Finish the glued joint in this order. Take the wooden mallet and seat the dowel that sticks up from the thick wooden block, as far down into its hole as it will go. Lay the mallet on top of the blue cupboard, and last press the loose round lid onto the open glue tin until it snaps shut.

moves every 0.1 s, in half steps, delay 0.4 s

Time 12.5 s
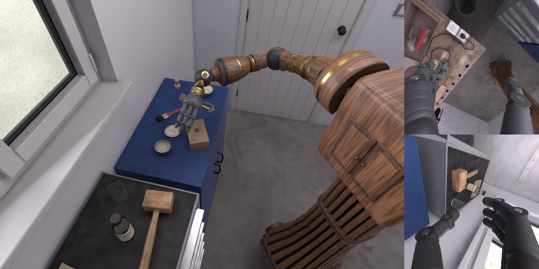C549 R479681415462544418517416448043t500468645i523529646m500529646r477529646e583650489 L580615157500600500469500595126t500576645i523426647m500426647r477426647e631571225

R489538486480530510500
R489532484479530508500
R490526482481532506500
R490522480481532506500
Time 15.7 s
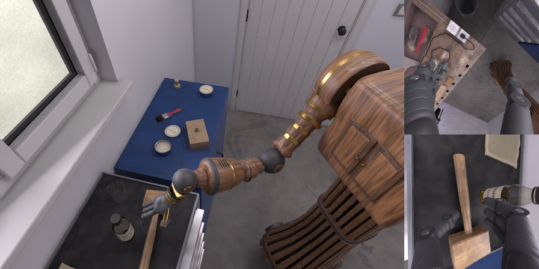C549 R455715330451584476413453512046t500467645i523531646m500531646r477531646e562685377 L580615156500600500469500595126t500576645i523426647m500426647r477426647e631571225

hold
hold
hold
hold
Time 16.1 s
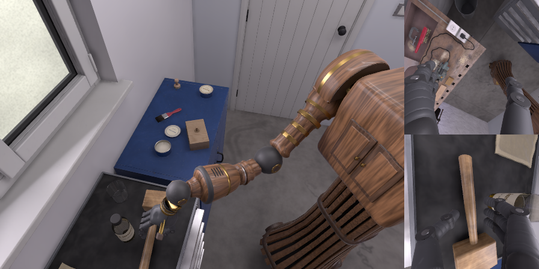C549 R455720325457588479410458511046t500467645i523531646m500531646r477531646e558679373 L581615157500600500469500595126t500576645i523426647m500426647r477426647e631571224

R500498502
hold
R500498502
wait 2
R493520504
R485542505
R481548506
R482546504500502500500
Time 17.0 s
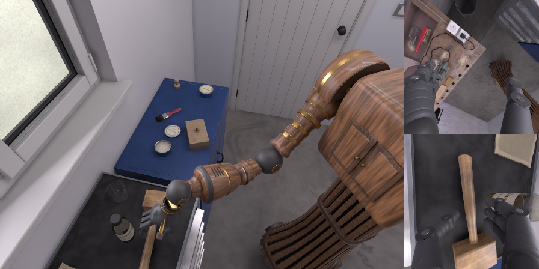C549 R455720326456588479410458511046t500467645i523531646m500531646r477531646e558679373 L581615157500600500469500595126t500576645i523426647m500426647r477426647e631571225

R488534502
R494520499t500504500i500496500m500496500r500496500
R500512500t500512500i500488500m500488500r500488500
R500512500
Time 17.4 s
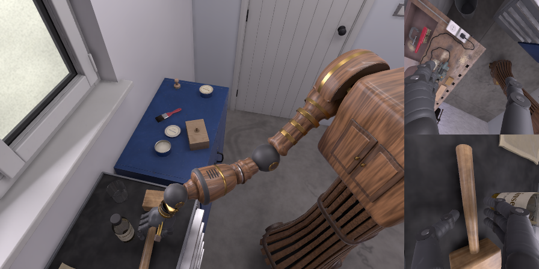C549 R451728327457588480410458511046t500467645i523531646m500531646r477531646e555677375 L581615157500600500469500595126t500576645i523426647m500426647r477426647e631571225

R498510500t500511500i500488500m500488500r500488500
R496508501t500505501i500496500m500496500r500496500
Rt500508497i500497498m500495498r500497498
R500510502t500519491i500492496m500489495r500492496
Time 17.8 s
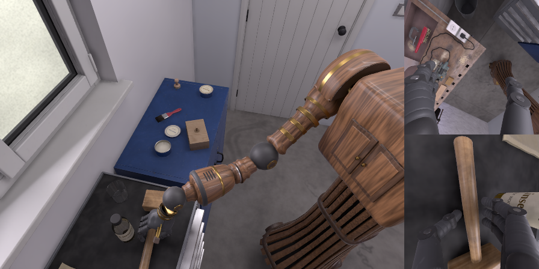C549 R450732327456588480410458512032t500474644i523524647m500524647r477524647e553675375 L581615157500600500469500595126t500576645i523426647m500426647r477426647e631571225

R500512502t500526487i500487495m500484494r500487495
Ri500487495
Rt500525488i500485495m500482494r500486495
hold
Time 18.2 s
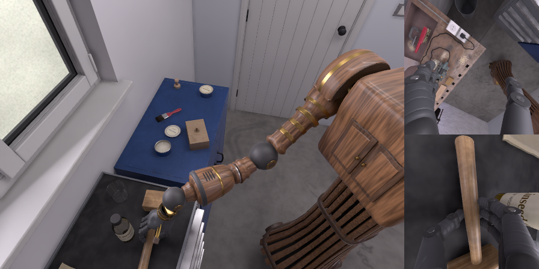C549 R450732326456588480410458512025t500478645i523520647m500522647r477520647e553675375 L581615157500600500469500595126t500576645i523426647m500426647r477426647e631571224

Rr500487496
hold
R500502502496498499500
R501494504492498500500
R501486506488500500500
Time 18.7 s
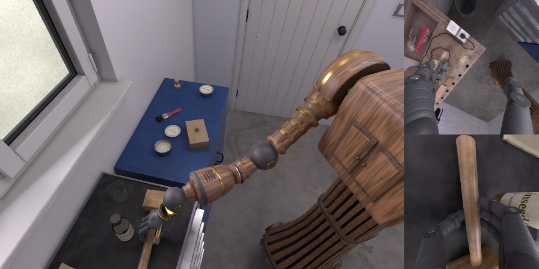C549 R450733326455587480411457513023t500480644i523519646m500521646r477518645e553675375 L581615157500600500469500595126t500576645i523426647m500426647r477426647e631571224

R501482506488500500500
R501486504492498502500
hold
hold
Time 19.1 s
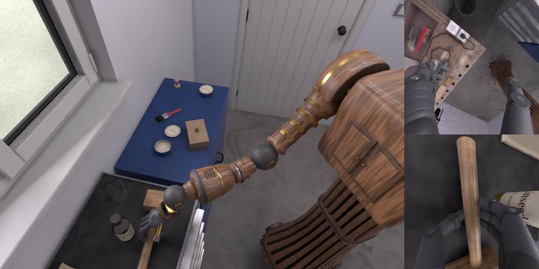C549 R450732327455586477411458514023t500480644i523519646m500521646r477518646e554677376 L581615156500600500469500595126t500576645i523426647m500426647r477426647e631571225

hold
R516498497500484498500
R534496495500468498500
R542496495500462500500
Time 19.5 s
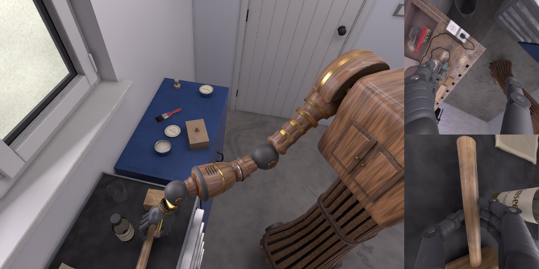C549 R450730327454584472411457516023t500480644i523519646m500521646r477518646e556680378 L581615157500600500469500595126t500576645i523426647m500426647r477426647e631571225

R542496497500462500500
R539498500500462498500
R537498501500462498500
R537498502500464500500
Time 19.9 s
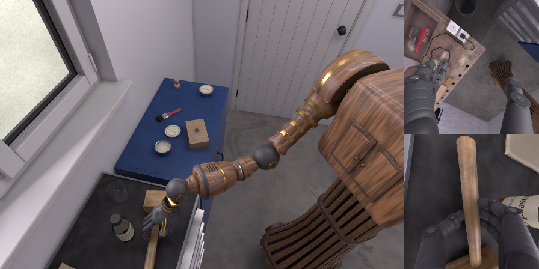C549 R454730326458585467410458506023t500480644i523519646m500521646r477518646e557682379 L580615156500600500469500595126t500576645i523426647m500426647r477426647e631571225

R536498505500464500500
R536498507502462498500
R535496509502462498500
R531498512500464500500
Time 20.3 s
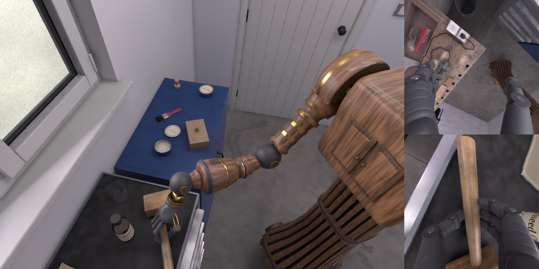C549 R464730326471584455412458477023t500480644i523519646m500521646r477518646e560686383 L581615157500600500469500595126t500576645i523426647m500426647r477426647e631571224

R530498516500464500500
R528498519500462500500
R526498519502462498500
R526498519502464498500
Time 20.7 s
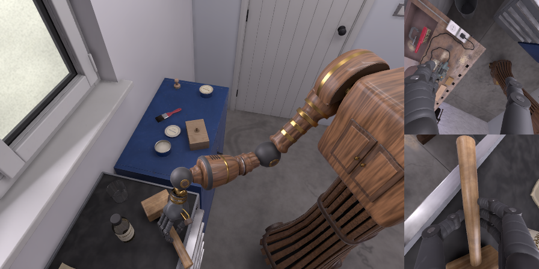C549 R472730328484585449422458454023t500480644i523519646m500521646r477518646e561688386 L581615157500600500469500595126t500576645i523426647m500426647r477426647e631571224

R526496519500464500500
R523498522500462500500
R517498525502462500500
R514498528502464500500
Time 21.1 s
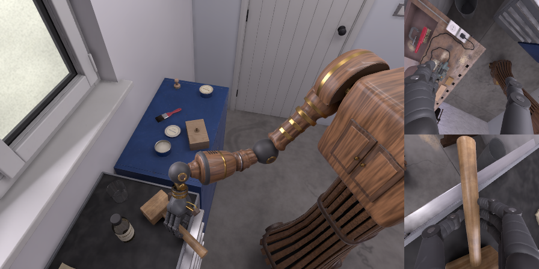C549 R478730332499585447438458434023t500480644i523519646m500521646r477518646e560688390 L580615157500600500469500595126t500576645i523426647m500426647r477426647e631571224

R512498528500464500500
R512498528500462500500
R514498528502462500500
R510496527502464500500
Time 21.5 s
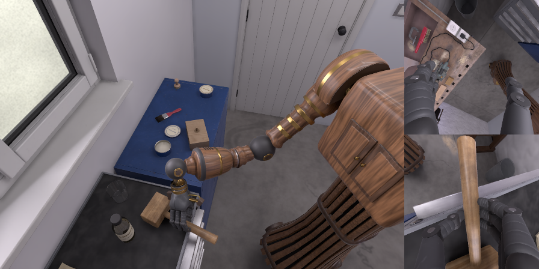C549 R483730337514585449459458419023t500480644i523519646m500521646r477518646e557687392 L581615157500600500469500595126t500576645i523426647m500426647r477426647e631571225

R506498527502464500500
R503500526500466502500
R503504524501472504500
R503512516502484510500
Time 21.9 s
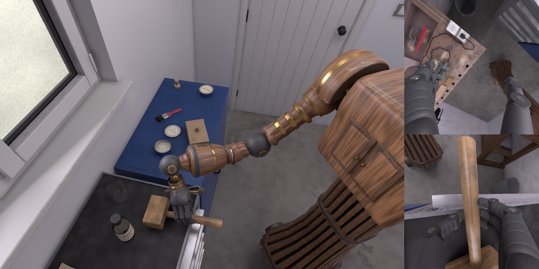C549 R486730343528585454483458411023t500480644i523519646m500521646r477518646e553683394 L580615157500600500469500595126t500576645i523426647m500426647r477426647e631571225

R505516505501494514500
R508516500500498510500
hold
hold
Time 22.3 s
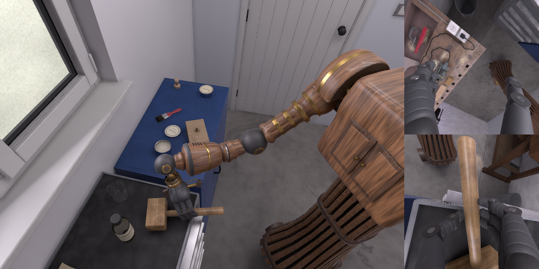C549 R486731349535585461504457410023t500480644i523519646m500521646r477518646e548679394 L580615157500600500469500595126t500576645i523426647m500426647r477426647e631571225

hold
Rt500513495i500492498m500491498r500494498
R504504499t500500501i500499500m500499500r500500501
R504500499t500499500i500501500m500501500r500502500
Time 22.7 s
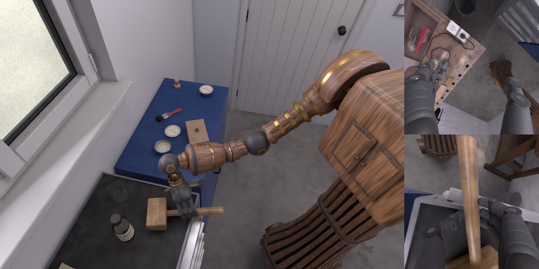C549 R486732349530587461508457410023t500480644i523519646m500521646r477518646e551682395 L581615157500600500469500595126t500576645i523426647m500426647r477426647e631571224

R504496499t500498500i500503500m500503500r500503500
R504488497t500497500i500504500m500504500r500504500
R504478499500500502500t500492500i500509500m500508500r500509500
R515472501502504512500t500486500i500511500m500510500r500512500
R527472505506508521500t500485499i500509500r500511500
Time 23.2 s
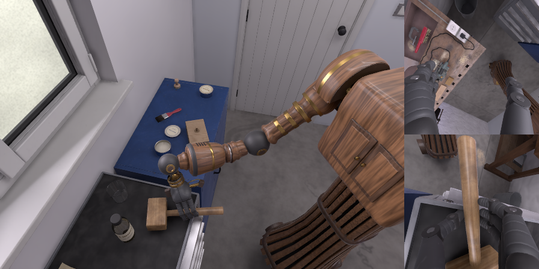C549 R486732349531587462508457410026t500478645i523520646m500522646r477519646e551682395 L581615157500600500469500595126t500576645i523426647m500426647r477426647e631571224

R549486510507508523500t500492500
R568502514504508522500t500498500i500503500
R576518513504508520500
R569528508503506516500
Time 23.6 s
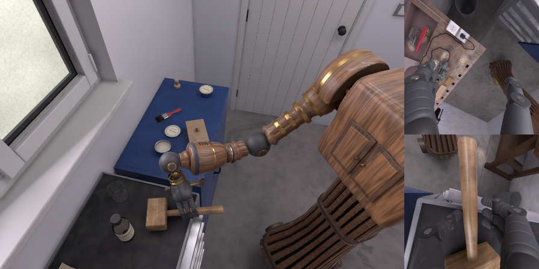C549 R488728349527589462508459409041t500471645i523528646m500529646r477527646e554685395 L580615157500600500469500595126t500576645i523426647m500426647r477426647e631571225

R549536498502504510500
R526544486
R510550478502500502500
R503552475
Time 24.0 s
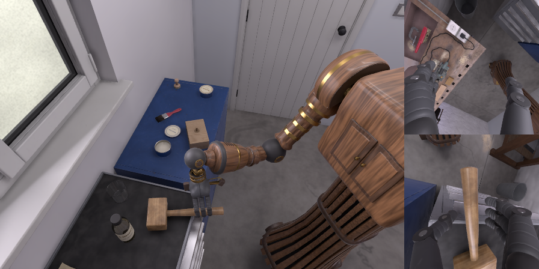C549 R501728352509593465509464407052t500463644i523533646m500534646r477534646e574699397 L581615157500600500469500595126t500576645i523426647m500426647r477426647e631571225

R503552475500500500500
R503548477
R503530485
R501510496
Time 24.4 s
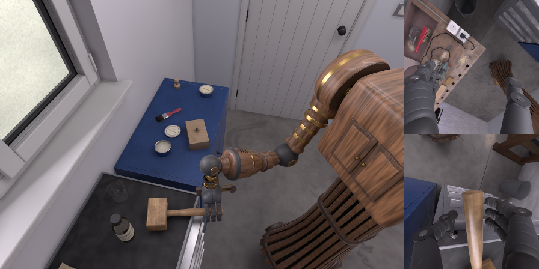C549 R508738349503594466509466406052t500464644i523534646m500534646r477534646e585703395 L581615157500600500469500595126t500576645i523426647m500426647r477426647e631571225

hold
hold
R500500500
Rt500508502i500498502m500498502r500498502
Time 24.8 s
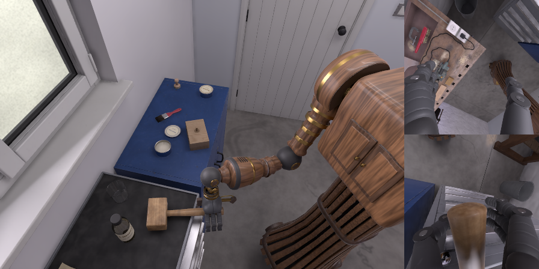C549 R508748344503594466509466406052t500464644i523534646m500534646r477534646e587703392 L581615157500600500469500595126t500576645i523426647m500426647r477426647e631571225

Rt500529504i500491506m500493505r500491506
Rt500550499i500484508m500483508r500484508
Rt500564486i500481507m500483508r500478507
Rt500554481i500482503m500483504r500481503
Rt500534483r500487500
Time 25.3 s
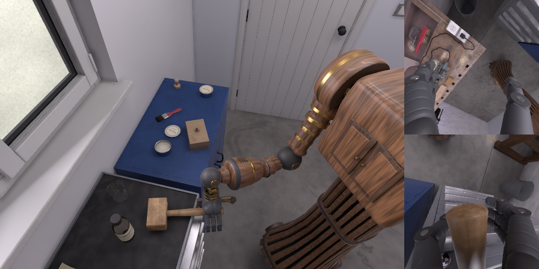C549 R508748344503594466509466406048t500467646i523533647m500533648r477533648e587703392 L581615157500600500469500595126t500576645i523426647m500426647r477426647e631571225

Rt500517490i500498500m500487499r500496500
Rt500509494i500474491m500458489r500482494
Rt500507492i500436447m500422444r500437442
Rt500497492i500445389m500432386r500449384
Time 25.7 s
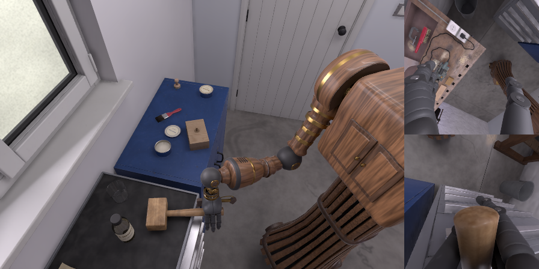C549 R508748344503594466509466406000t500518644i523516656m500529658r477514656e587703392 L581615157500600500469500595126t500576645i523426647m500426647r477426647e631571225

Rt500494488i500498376m500471366r500503374
Rt500499487i500527408m500479368
Rt500506491i500531449m500489371r500535455
Rt500512491i500526461m500496374r500530465
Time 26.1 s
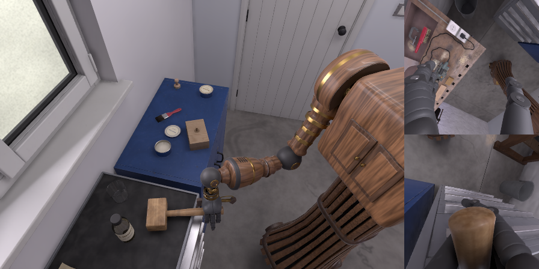C549 R508748344503594466509466406000t500508648i523475633m500516656r477470631e587703392 L581615157500600500469500595126t500576645i523426647m500426647r477426647e631571225

Rt500516490i500527458m500499375r500533465
Rt500519490i500535458m500501376r500537464
Rt500521490i500539459r500540464
Rt500524488i500537458m500504378r500543465
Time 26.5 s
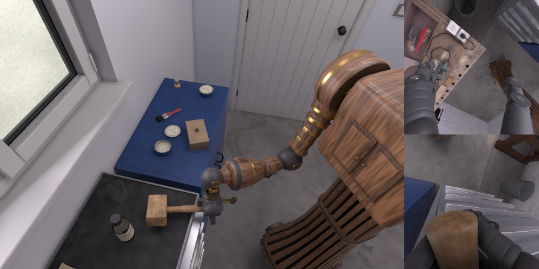C549 R508748344502594467509467406000t500487642i523468560m500495648r477467554e587703391 L581615156500600500469500595126t500576645i523426647m500426647r477426647e631571225

Rt500525487i500541461r500544466
Rt500527486i500540463m500504378r500545467
Rt500527488i500539461
Rt500524489i500542464
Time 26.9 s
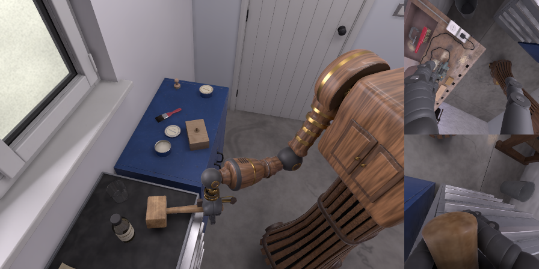C549 R508748344502594467511467406000t500485640i523470557m500493646r477467553e587703391 L581615156500600500469500595126t500576645i523426647m500426647r477426647e631571225

R496492511496508499500t500524490i500540464m500502377
R491474526493514504500t500527490m500501377
R487452544490520510500t500525492i500542464m500500376
R485428558490524520500t500527492i500541464m500499376
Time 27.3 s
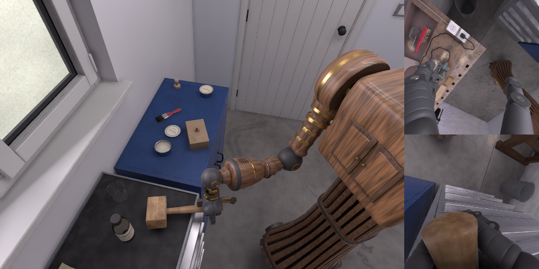C549 R508748344503594467511467406000t500486639i523470557m500493646r477468552e587703391 L581615156500600500469500595126t500576645i523426647m500426647r477426647e631571225

R491416565491528526500t500525492i500540465
R499420564494528528500t500525492m500497376
R505432554496528529500t500524493i500539464m500496375
R507446542496528529500t500525491i500538462
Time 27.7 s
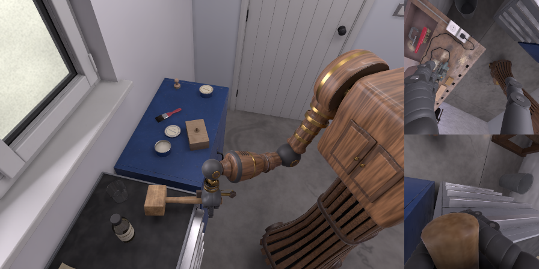C549 R506741351495593463502463407000t500486640i523470556m500494646r477468553e588705396 L580616156500600500469500595126t500576645i523426647m500426647r477426647e631571224

R505458534495528527500t500525492i500541465
R506466527495528527500i500541464m500495375
R505470524493530526500i500540465
R502470522491530526500t500525492
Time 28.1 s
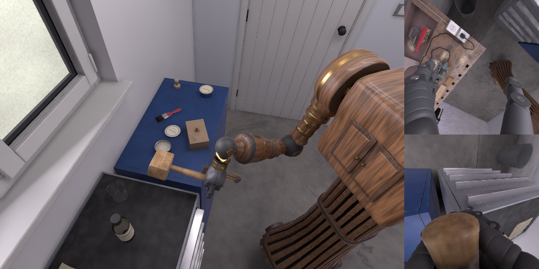C549 R505727363474589462491458410000t500487641i523470556m500495647r477468553e595707411 L581615157500600500469500595126t500576645i523426647m500426647r477426647e631571225

R497472523491528526500i500539464
R491472526493528524500t500525492
R488474531493530524500
R485474534493530524500i500538462
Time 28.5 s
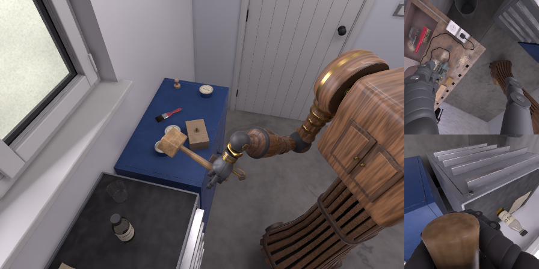C549 R505718370448578465477449417000t500487641i523471556m500496647r477468552e606709417 L580615157500600500469500595126t500576645i523426647m500426647r477426647e631571224

R483472538493528524500
R482468541491528526500i500541465
R482464541491526526500
R482462541489524527500i500541464
